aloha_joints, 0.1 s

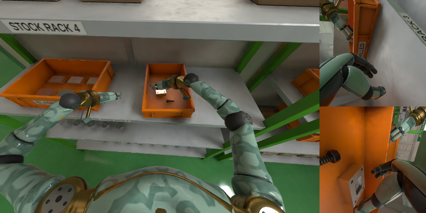R joints 85 18 102 67 -85 -42 -77, 552 28 455, 70 17 -69, -22 98 1, 75, tips 12 -5 104, 19 83 106, 3 83 106. L joints 70 80 116 115 79 46 140, 456 267 447, 57 27 -78, -43 90 0, 32, tips 13 -17 104, 18 -61 105, 3 -61 105. Torso joints 690. Camera 130 7 870, 57 4 -82, 6 -100 0
[1.222, 1.395, 2.029, 2.008, 1.373, 0.809, 2.447, 0.39, 0.013, -0.017, 0.104, 0.018, -0.061, 0.105, 0.003, -0.061, 0.105, 1.478, 0.316, 1.787, 1.168, -1.477, -0.733, -1.335, 0.93, 0.012, -0.005, 0.104, 0.019, 0.083, 0.106, 0.003, 0.083, 0.106, 0.690]

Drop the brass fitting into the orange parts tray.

[1.221, 1.395, 2.029, 2.009, 1.372, 0.808, 2.448, 0.40, 0.013, -0.017, 0.104, 0.017, -0.062, 0.105, 0.004, -0.061, 0.105, 1.572, 0.332, 1.800, 1.154, -1.430, -0.794, -1.276, 0.90, 0.012, -0.002, 0.104, 0.018, 0.081, 0.106, 0.003, 0.080, 0.105, 0.690]
